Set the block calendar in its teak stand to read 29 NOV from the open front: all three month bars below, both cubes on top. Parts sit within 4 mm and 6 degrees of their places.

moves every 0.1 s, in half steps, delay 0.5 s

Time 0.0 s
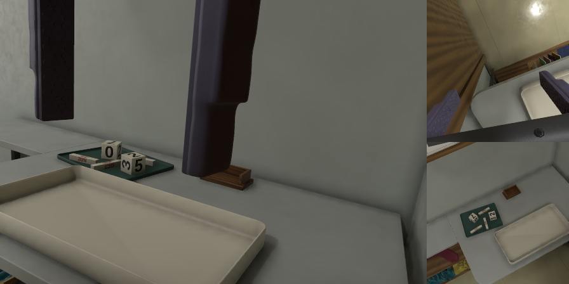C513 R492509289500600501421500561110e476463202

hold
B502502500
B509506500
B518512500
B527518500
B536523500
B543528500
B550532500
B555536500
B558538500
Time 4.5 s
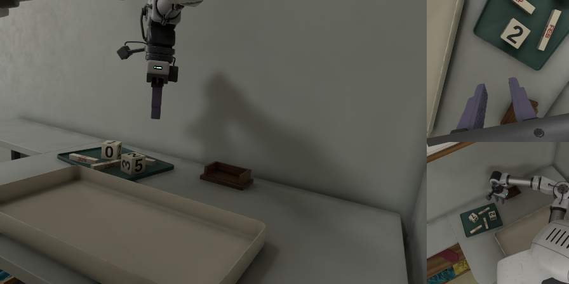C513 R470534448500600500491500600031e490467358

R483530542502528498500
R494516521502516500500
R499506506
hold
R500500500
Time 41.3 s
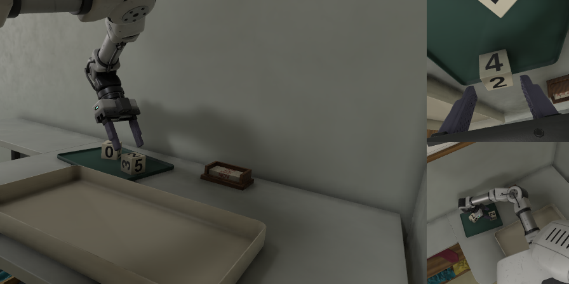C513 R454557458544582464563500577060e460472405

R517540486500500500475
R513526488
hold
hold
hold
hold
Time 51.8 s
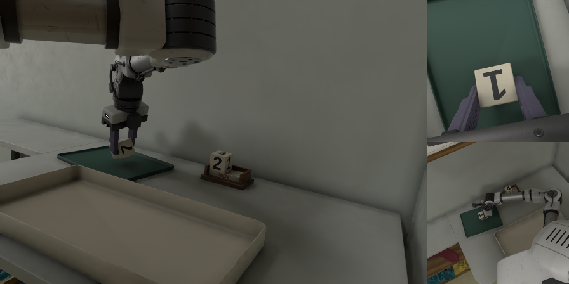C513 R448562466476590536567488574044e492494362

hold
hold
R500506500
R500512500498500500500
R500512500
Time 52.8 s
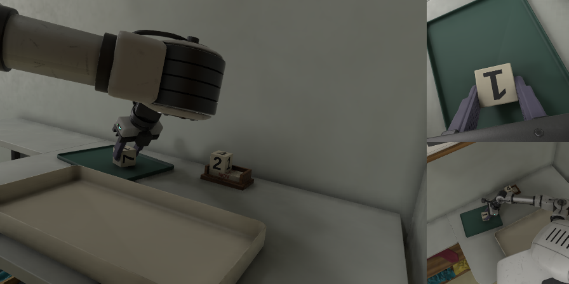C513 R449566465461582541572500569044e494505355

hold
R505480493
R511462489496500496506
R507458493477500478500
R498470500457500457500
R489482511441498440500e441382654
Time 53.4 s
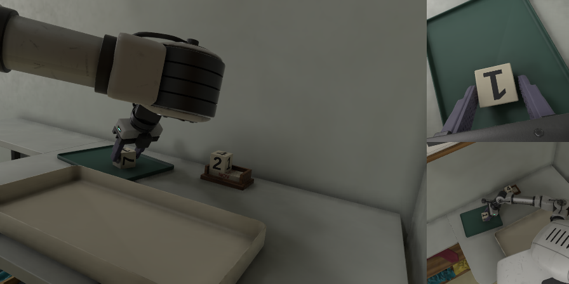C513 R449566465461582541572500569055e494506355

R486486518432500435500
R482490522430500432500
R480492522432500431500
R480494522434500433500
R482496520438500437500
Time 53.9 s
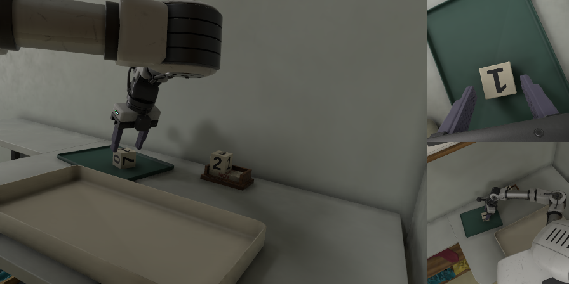C513 R450559464482597518572500569061e489487370

R485498514450500449500
R491500507464500464500
R496500502480500480500
R498500500493498491500
hold
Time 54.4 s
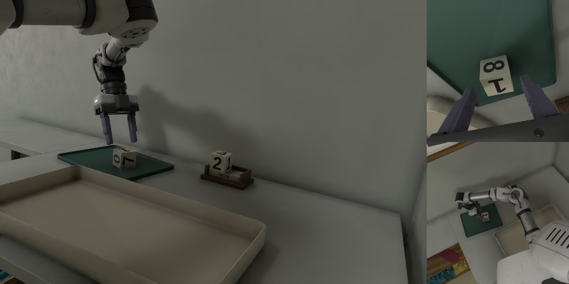C513 R445557470535586462573501569061e453481411

hold
hold
R496516502
R494532503
R505548491
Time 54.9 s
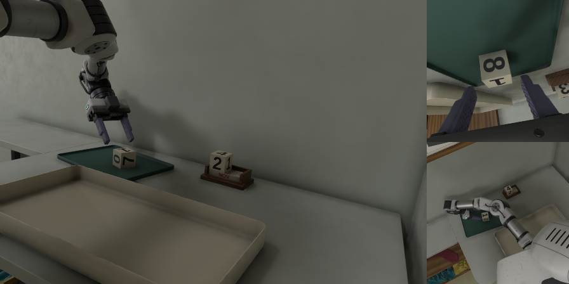C513 R444557471549571449572500569061e439487419

R518552480
R524544477
R518532480500500500474
R509516489
R506506495
hold
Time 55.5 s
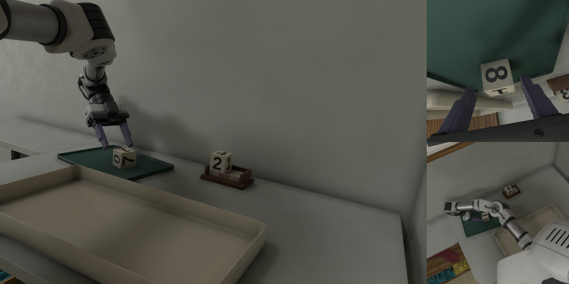C513 R444564470549571449572500569061e439491419

R500500500
hold
hold
hold
R504484500506506495500
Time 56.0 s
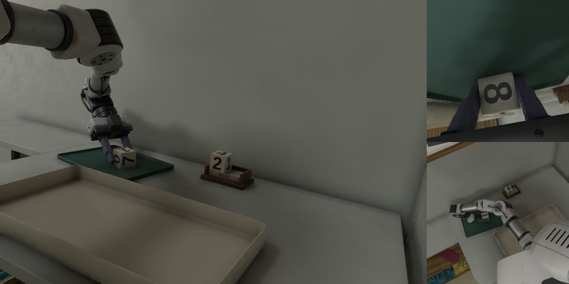C513 R447570466549571449572500569044e442492417

R510468497513516488500
R531458488525532475500
R552458478536544464500
R571462472546552459500
R581466469549556456500
R587472466549558456500
R589476466550556458500
R591478465550556458500
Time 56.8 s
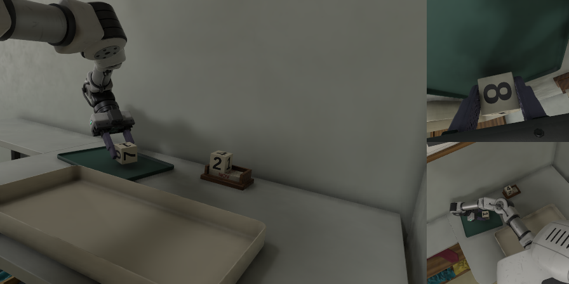C513 R451564465550571450581483557044e448486414

R593480465550556460500
R593482465550556460500
R593484465550556462500
R591486467552554462500
R593486469552554462500e544496449
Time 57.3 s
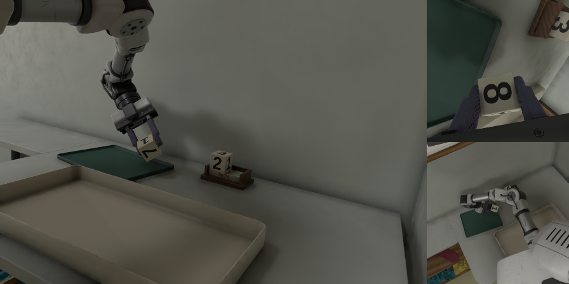C513 R472556456554572455580439498044e462475403

R593488469554556464500e546502444
R593490469554558464500e540502447
R590490474556558463500
R588492478556558463500e531510456
R585496484558558465500e533524458
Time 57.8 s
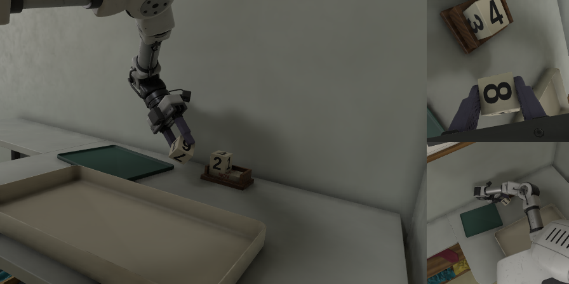C513 R495552448557571460540433438044e473469391

R576502493559556467500e527530471
R553510520545544473500
R527520545528528483500
R509522557513512492500
R504520552
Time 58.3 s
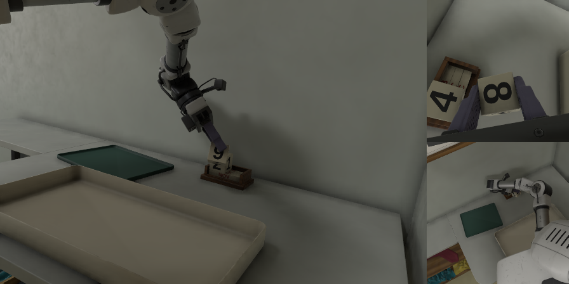C513 R518549441561571464482468407044e482471379

R500512532
R500506514
hold
hold
hold
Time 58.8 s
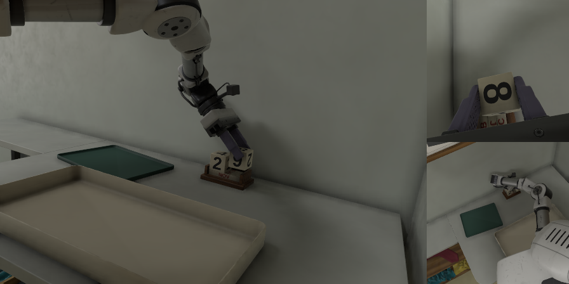C513 R528553448563571467453500412044e480480385

R496502502
R495504507
R493506507
R496506504
R498506500
R500506500
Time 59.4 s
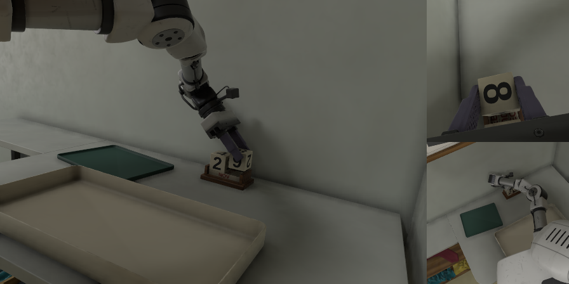C513 R528554451563571467454500411044e479482387

R500508500
R500510500
R500512500
R502516500
R502520502
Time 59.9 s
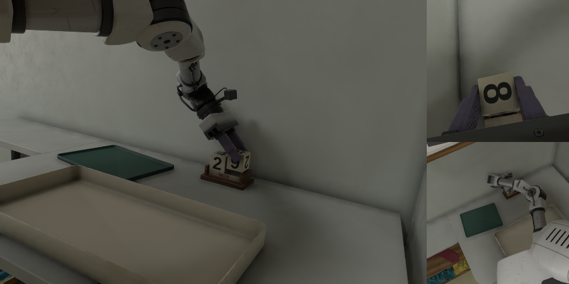C513 R527556452563571467454500411044e479483388

R502522502502500502510
R504520500502500502508
hold
hold
hold
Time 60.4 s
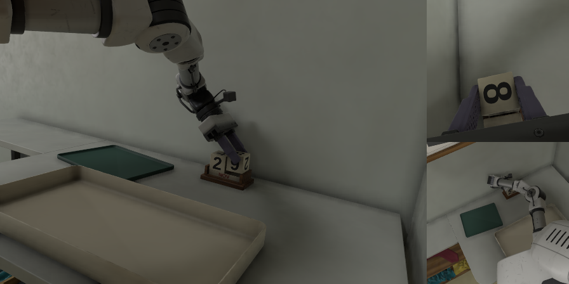C513 R527557452563570467453500412044e478484389

hold
hold
hold
hold
hold
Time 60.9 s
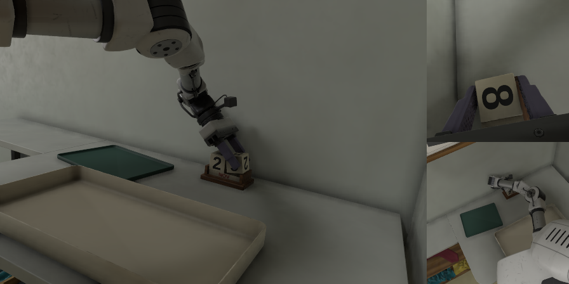C513 R528560452563571467453501412052e478485389

hold
R489478505
R479452510500500500517
R479414510
R489398505
R500402500
R504428498
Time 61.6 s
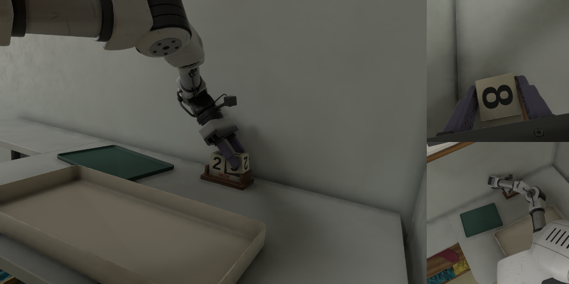C513 R528559452563571467453501412052e478484389

R506462497
R502486500
hold
hold
R498518500506500513491
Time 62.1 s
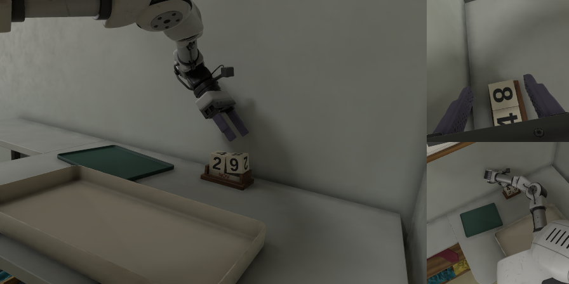C513 R525538454563571468453501412069e477472386

R498538500516500530500
R498558500526500551500
R496564500534500565500
R496554502531500561500
R498538502524500548500
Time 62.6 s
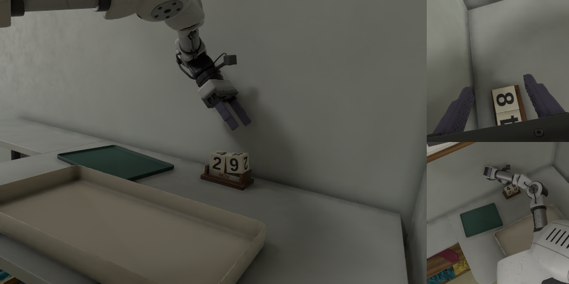C513 R525535454562571468453501412069e478472386

R498520502513500527500
hold
R498500500502500502500
hold
hold
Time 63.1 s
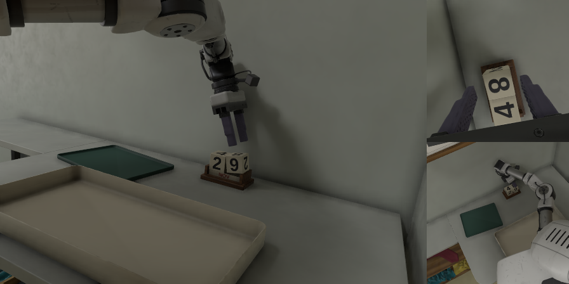C513 R524548454524596487453500412060e486481375

R502518500
R502538500502500502500
R504550498
R506546497502500502475
R506528497
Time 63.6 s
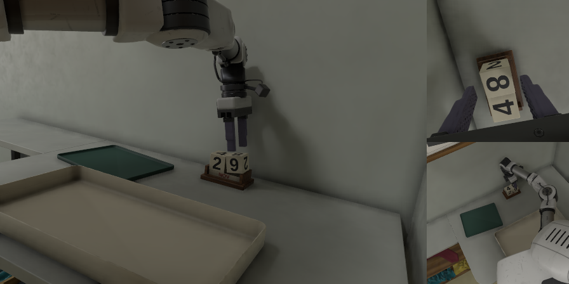C513 R524550454517598491453500412060e487482374

hold
R500500500
hold
hold
hold
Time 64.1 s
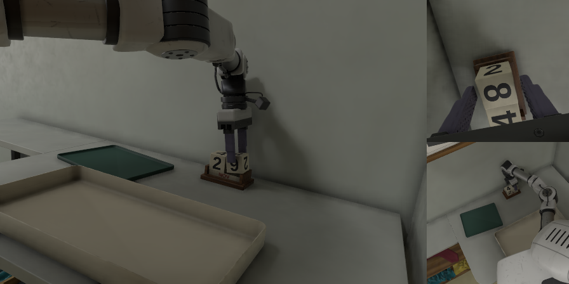C513 R525559454516599493453501412060e488487374

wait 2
R500496500503500506500
R502492500505500511500
R502490498508500517500
R502490500508500521500
R502494500508500517500
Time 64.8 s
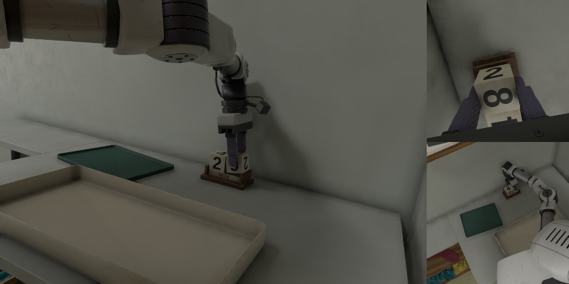C513 R525559454516599493453501412044e488487374

R502496500505500511500
hold
R500498500
hold
hold
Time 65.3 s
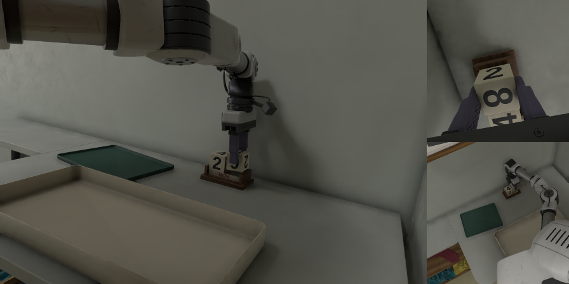C513 R525558453503600498453500412044e488489372

hold
R498500500
R496500502500500502500
R494502503
R494504503
R496506502
R500506502
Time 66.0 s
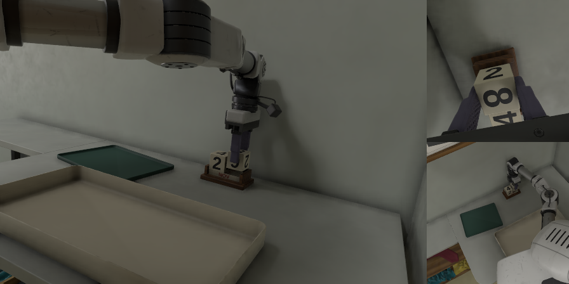C513 R525557453500600500453500412044e489490372

R500508502
R500510500
R500512500
R502512500
R502510500
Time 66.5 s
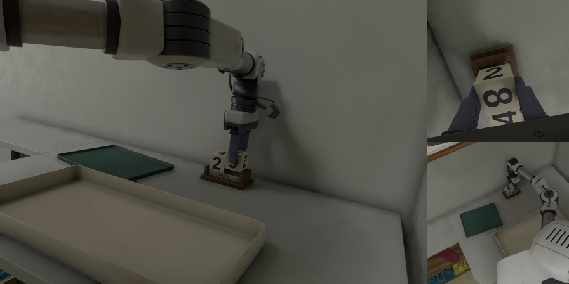C513 R524558454499600500453500412044e488490372

R502508500500500500510
R500506500500500500509
hold
hold
hold
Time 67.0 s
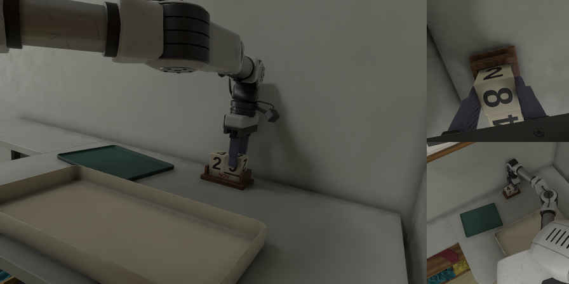C513 R525561454499600500453500412044e488492373

hold
hold
hold
R500474500
R500446500500500500517
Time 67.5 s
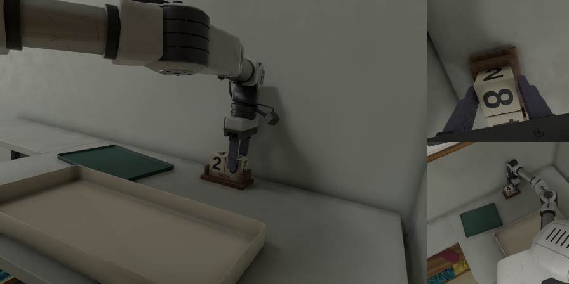C513 R525562454499600500453500412053e488492373

R500410500
R500394500
R500402500
R500428500
R500462500
hold
R500500500
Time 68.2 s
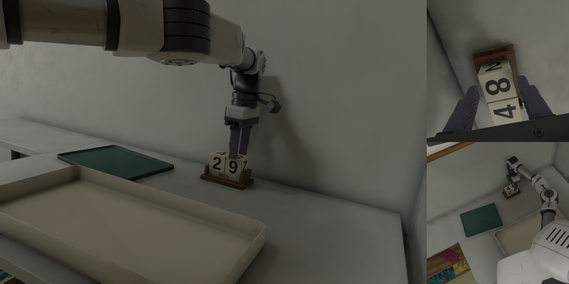C513 R524552454499600500453500412053e488487372

hold
hold
hold
hold
hold
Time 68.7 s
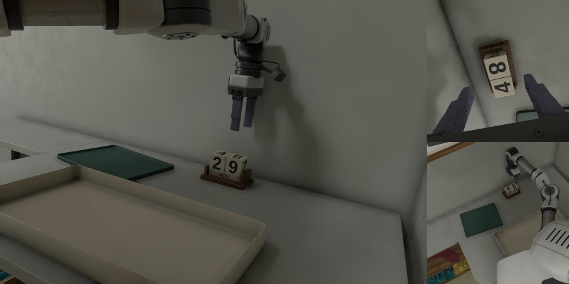C513 R525537454499600500453500412070e487480372

hold
hold
hold
hold
hold
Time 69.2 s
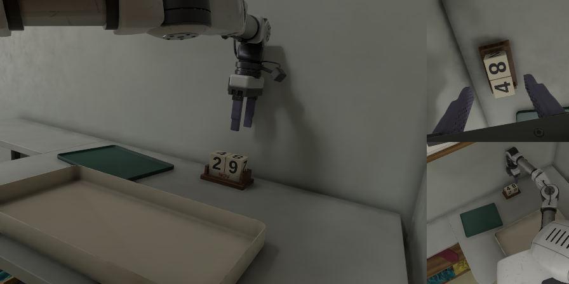C513 R525537454499600500453500412070e487480373

hold
hold
hold
hold
hold
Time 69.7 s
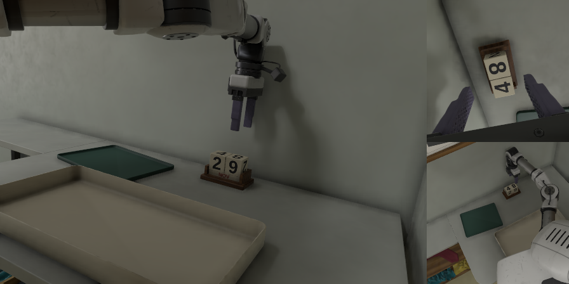C513 R525537454499600500453500412070e487480373

done
